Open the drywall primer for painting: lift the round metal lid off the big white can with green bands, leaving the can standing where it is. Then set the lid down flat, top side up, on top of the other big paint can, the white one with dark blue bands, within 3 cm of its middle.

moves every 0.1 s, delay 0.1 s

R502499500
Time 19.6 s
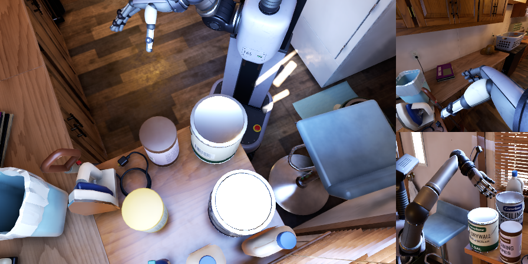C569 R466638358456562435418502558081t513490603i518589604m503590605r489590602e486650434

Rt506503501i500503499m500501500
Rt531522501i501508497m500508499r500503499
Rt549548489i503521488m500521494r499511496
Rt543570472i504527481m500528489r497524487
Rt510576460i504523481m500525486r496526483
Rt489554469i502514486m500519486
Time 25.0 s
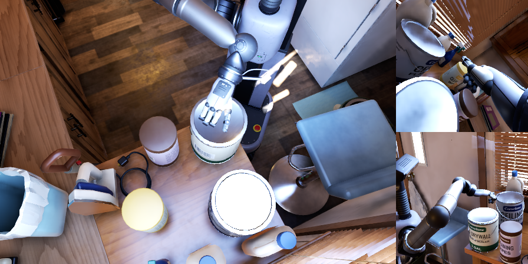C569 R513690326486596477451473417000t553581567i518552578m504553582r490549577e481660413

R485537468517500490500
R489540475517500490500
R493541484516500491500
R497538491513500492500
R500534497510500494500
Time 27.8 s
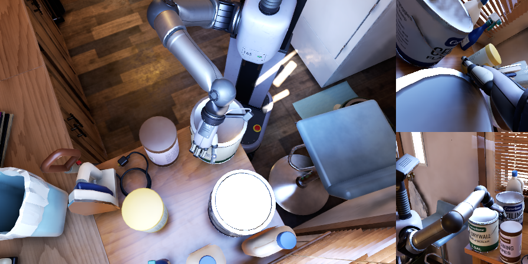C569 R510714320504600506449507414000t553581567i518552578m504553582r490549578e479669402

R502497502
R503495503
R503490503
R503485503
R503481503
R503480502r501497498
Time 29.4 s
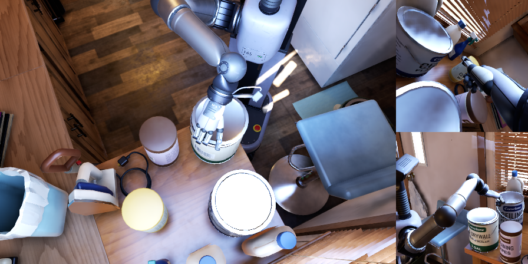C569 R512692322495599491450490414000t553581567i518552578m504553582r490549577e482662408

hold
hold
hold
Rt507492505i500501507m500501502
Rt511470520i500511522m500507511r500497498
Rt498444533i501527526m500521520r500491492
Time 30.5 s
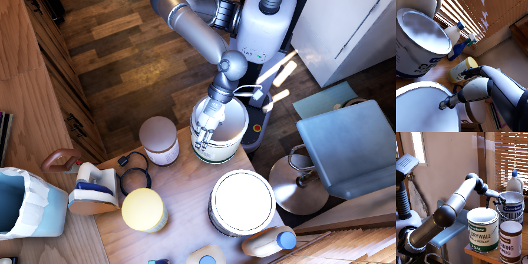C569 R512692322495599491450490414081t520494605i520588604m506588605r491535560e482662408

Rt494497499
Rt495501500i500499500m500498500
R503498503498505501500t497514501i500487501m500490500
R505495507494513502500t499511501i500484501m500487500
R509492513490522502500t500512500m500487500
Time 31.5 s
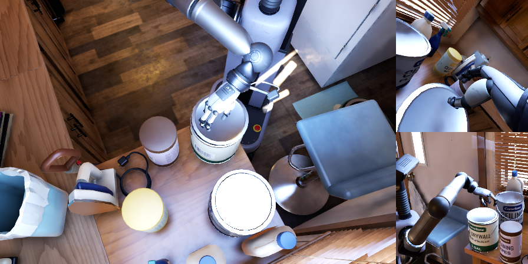C569 R517687331486595474414475456050t513509605i520571605m506572605r491534555e494653410

R517490528483540493500
R518491528482540492500e533486503
R517493529482539491500e534486507
R517495529482539490500e531488507
R517497528481539488500
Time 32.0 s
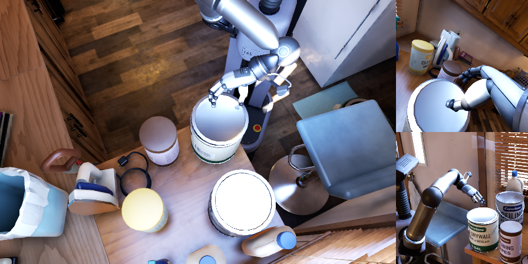C569 R524684342477589460403483516054t513506604i520572605m506573605r492534556e507647412

R516499527481538487500
R515501526481537485500
R514503525480536485500
R514505523480536484500
R513507522479535483500
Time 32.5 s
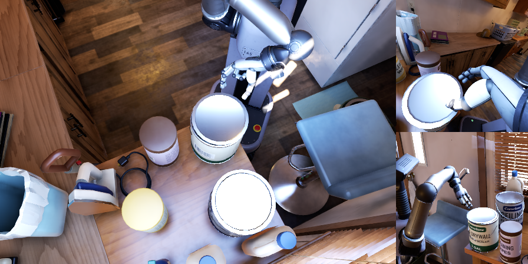C569 R530684352471581449424513564054t513506604i520572605m506573605r492534556e513645414

R512509520479535481500e495497511
R510511518479534480500e489498511
R509512515478533479500e478502506
R508514513478532479500e469507501
R506515511478531478500e461512496
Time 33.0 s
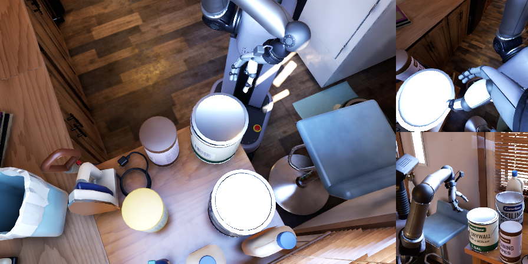C569 R533688359466573441465548580054t513506604i520572605m506573605r492534556e510644418

R505517508478531478500e460514498
R503516505478529478500e460515499
R502516503479526479500e462517500
R500517500482521481500e467516500
R499519497486516485500e475513501
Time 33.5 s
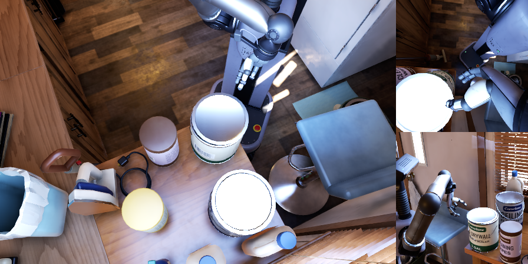C569 R535695361461563433518576562054t513506604i520572605m506573605r492534556e491651418

R496521491491511490500
R493522485
R490520481
R490516480
R492510485
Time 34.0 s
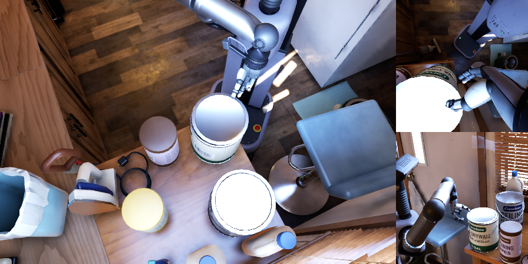C569 R531704355460562432531579553054t513506604i520572605m506573605r492534556e486654416

hold
R499502497
hold
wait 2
R501501500
R501503500
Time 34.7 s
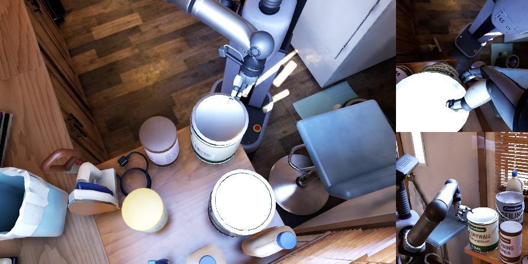C569 R530705353460561432531579553054t513506604i520572605m506573605r492534556e486655415

R501505500
R501506500
R501506500
R501506500
R501506500
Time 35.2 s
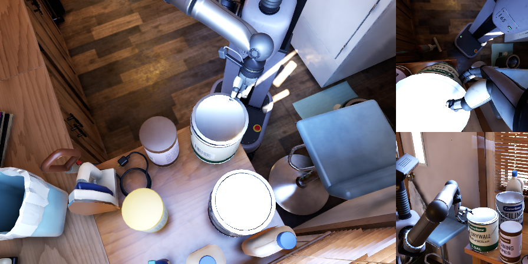C569 R530707353460561432531579553054t513506604i520572605m506573605r492534556e486655414

R501507500
R501507500
R501508500t500502500
R500498499
Rt500506500
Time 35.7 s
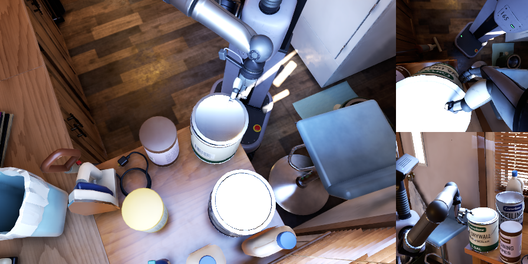C569 R530709354460561432531579553060t513501604i520572605m506573605r492534556e486656414

Rt500508500
hold
Rt500506501
Rt500506501
R501502500
R501505500
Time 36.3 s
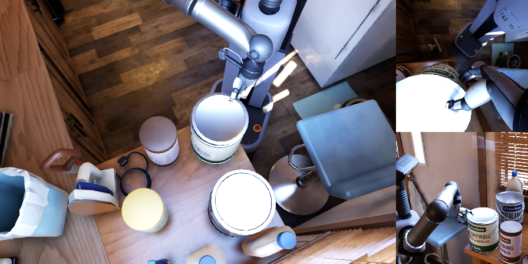C569 R530708353460561432531579553056t512505605i520572605m506573605r492534556e486656414

R502507501
R503507502t500507500
R503505504t500509500
R504504505t500512500
R505502507t500514500
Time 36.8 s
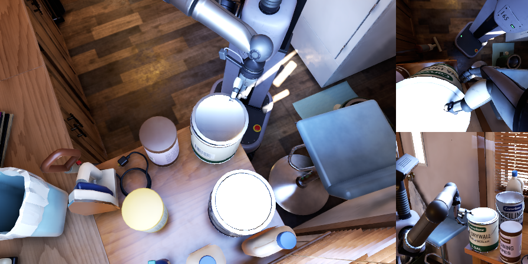C569 R531710354460561431531579553061t512499604i520572605m506573605r492534556e486655414

R505499507t500515500
R504494506t501517500
R503488504t501517500
R502487502t501516500
R502490501
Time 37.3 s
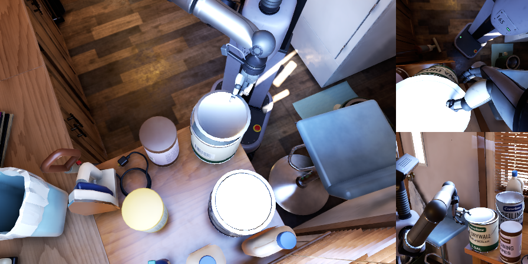C569 R532707356460561432531579553049t513511604i520572605m506573605r492534556e486655416

R501495501
Rt500502500
R501499500t500498500
Rt500496500
Rt500493500
Rt500492500
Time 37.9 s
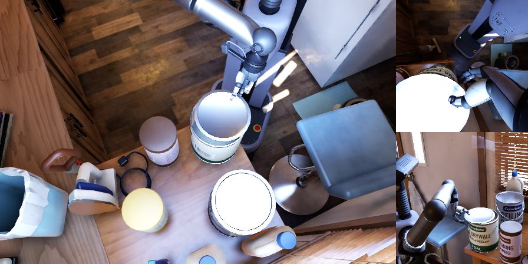C569 R532706356460562432531579553046t513514604i520572605m506573605r492534556e486654416

Rt500493500
Rt500502500i500498500m500498500
R501499500497500502500t500506500i500495500m500495500
R501498501492500504500t500506500i500495500
R502497501487500507500t500505500i500495500m500495500
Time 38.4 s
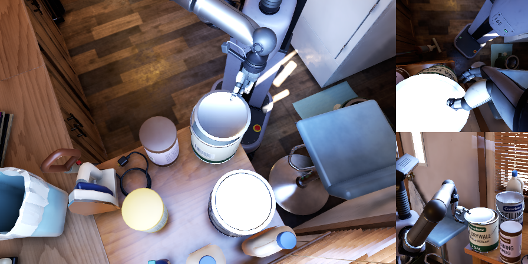C569 R532705356459560431530580552046t513512604i520569605m506570605r492534556e487654417

R502497502484500509500t500504500i500495500m500495500
R502498502482500510500i500495500m500495500e508492510
R502499502481500511500t499503500i500495500m500495500e506495505
R502500502481500511500t499503500i500495500m500496500e504498499
R502500502481500511500t500504500i500495500m500496500e504499496
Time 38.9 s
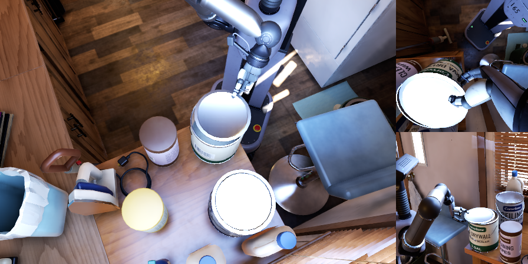C569 R532704357453536420518593531033t513517604i520562605m506563605r492534556e490651420

R502500501481500510500t500504500i500495500m500496500e504500492
R502501501482500510500t500504500i500495500m500496500e505500490
R501502501484500509500t500504500i500495500m500496500
R501502500486500508500t500504500i500495500m500496500
R501501500490500506500t500504500i500495500m500496500
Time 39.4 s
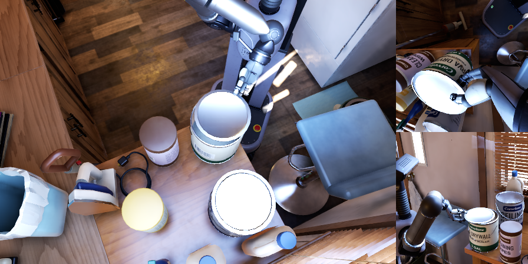C569 R532704357449508414504600507021t513522604i520554605m506557605r492534556e493650417

Rt500504500i500495500m500496500
Rt500504500i500495500m500496500
Rt500504500i500495500m500496500
Rt500505500i500494500m500496500
Rt500505500i500494500m500495500
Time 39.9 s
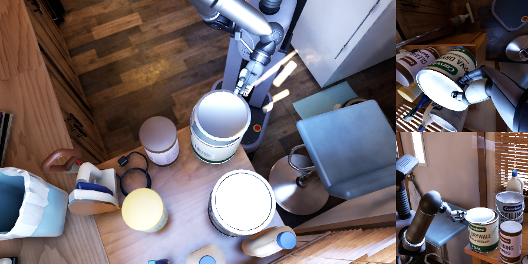C569 R532704357449500414500600500009t513528605i520547606m506551605r492534556e495649417

Rt500505500m500495500
Rt499500500i499499499m500495500
Rt500500499i499499499m500495500
Rt501511496i498492497m499497498
Rt503525490i497486495m499493495r500500498
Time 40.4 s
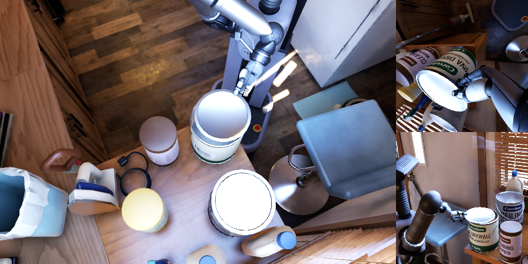C569 R532704357449500414500600500003t513529605i520545606m506544605r492534556e495649417

Rt504535482i495482492m499488492
Rt504534481i493481491m499487492r500500497
Rt505534481m499485491
Ri493481490r500500498
Rr500500498
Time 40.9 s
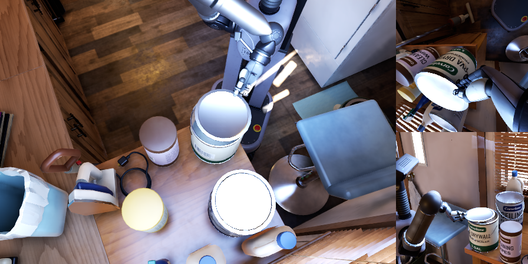C569 R532704357449500414500600500000t512532604i521543606m505544604r492534552e495649417

R501497500r500500498
R501491500
R502482499r500500498e493502503
R505471497e490505498
R509462492e495504495
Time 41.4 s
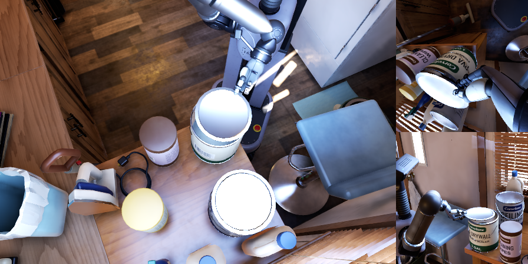C569 R533699357449500414500600500000t512532604i520542606m506544604r492534549e493650417

R516456481m498486492r500501498
R522457470
R526464457
R527474446
R524485438i494482491m498486491r500501499
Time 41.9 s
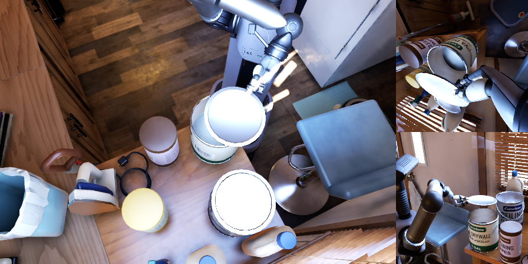C569 R541683344449501414500600501000t512532604i520542606m506544604r492535547e500650411

R521493434499499500500
R517499433
R513503435
R509507440
R505509446
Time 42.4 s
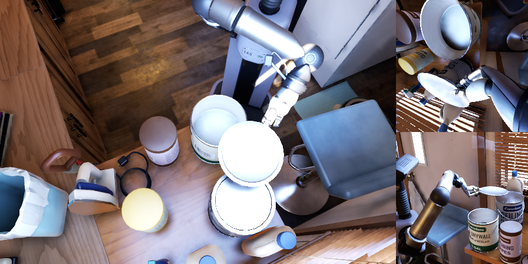C569 R547682317449501414501600501000t512532604i520542606m505544604r492536547e513655396

R502511453
R499513460
R498514469
R497513478
R498509488
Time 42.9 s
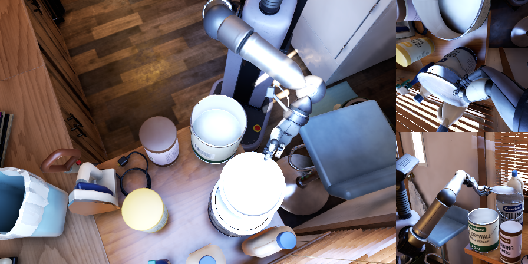C569 R547687300449500414500600500000t512532604i520542606m505544604r492536547e519662388

hold
hold
hold
hold
Rt507535480m499486492
R500499501
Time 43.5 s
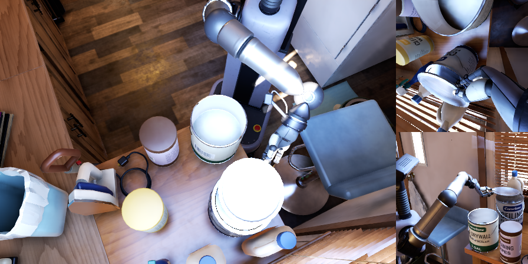C569 R546689299450500414500600500000t512532604i520542606m505544604r492536547e519663387

hold
hold
R499506500
R498514499
R498521499
R498522499
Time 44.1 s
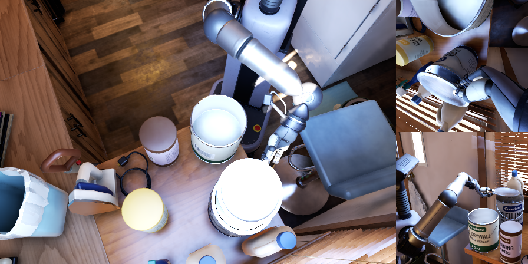C569 R546691299450500414500600500000t512532604i520542606m505544604r492536547e518664386

R499519500
R500514500500500501500
hold
R501504501t507534480i493481490
hold
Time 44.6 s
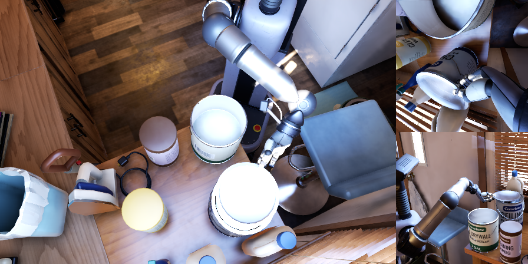C569 R545698298450500414500600500000t513532604i521543606m505544604r492536547e518665385

hold
hold
Rt504527487i494485493m499490494
Rt501510497i498495498m500496498
Rt500499500i500501500m500501500
Rt500498500i500502500m500502500
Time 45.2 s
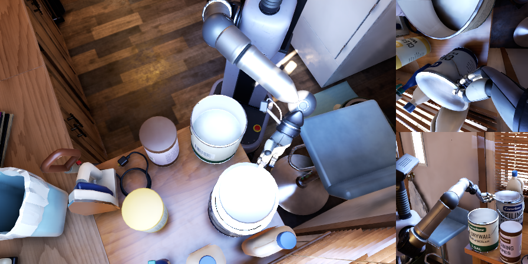C569 R545698298450500414500600500000t513531605i522544606m505544605r492536547e517665385

Rt500497500i500503500m500503500
Rt500497500i500504500m500504500
Rt500490499i499514499m500512500r500499504
Ri498517498m500513500r500498505
Ri499511499r500498506
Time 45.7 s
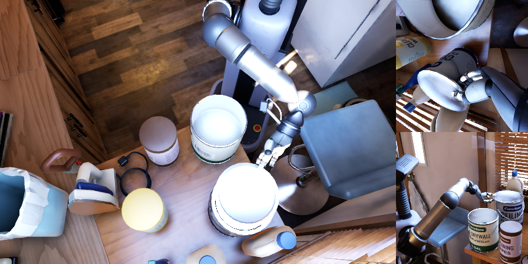C569 R545698298450500414500600500017t513524605i521553606m505553605r492535548e517665385

Ri499504500m500504501r500499505
Ri500499501
Rr500500502
R501500501
R504500506r500500501
